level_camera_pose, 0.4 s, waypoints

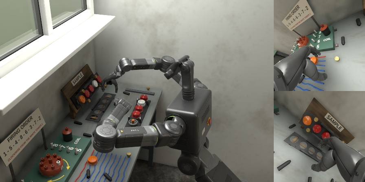R -160 968 1648, 0 100 0, -97 0 23, 73, tips 15 3 124, 24 90 126, 6 91 125, -10 40 66, -22 39 60. L -158 1030 1243, 0 100 1, 97 0 25, 73, tips 15 -2 124, 24 -91 126, 6 -90 125, -10 -40 66, -21 -39 59. Base. Camera 1132, 1 51 86, 100 -2 0
R460742662500600500403500523073t500500500i500500500m500500500r500500500l500500500 L461757561500600501597500525073t500500500i500500500m500500500r500500500l500500500 B500500500

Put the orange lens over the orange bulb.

Rm500499500 L447761537500600500588500548073i500499500l499500499
